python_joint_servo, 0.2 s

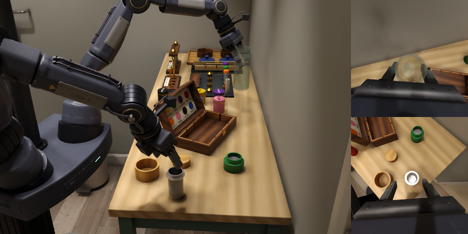R joints 0 29 20 103 -11 39 135, 479 -39 132, 17 43 -88, 93 -38 0, 70. L joints 27 26 -18 62 19 57 126, 545 565 216, 53 -3 -85, -5 -100 0, 63. Torso joints 512. Base. Camera 813 -777 672, -34 82 -46, 93 37 -2
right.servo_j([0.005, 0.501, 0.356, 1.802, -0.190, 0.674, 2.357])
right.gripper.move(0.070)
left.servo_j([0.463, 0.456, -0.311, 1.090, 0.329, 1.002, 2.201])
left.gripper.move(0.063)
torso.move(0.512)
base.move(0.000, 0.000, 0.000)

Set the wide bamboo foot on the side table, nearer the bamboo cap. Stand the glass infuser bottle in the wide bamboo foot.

right.servo_j([0.000, 0.510, 0.344, 1.784, -0.196, 0.677, 2.364])
left.servo_j([0.466, 0.386, -0.236, 1.183, 0.338, 1.089, 1.975])
left.gripper.move(0.053)
